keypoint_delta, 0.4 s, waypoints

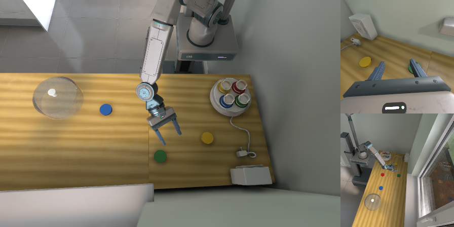R 58 708 151, 46 56 -69, -84 0 -55, 70. Camera 827, 7 94 34, 100 -8 0

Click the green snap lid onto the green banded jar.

R462563453472500465455501498
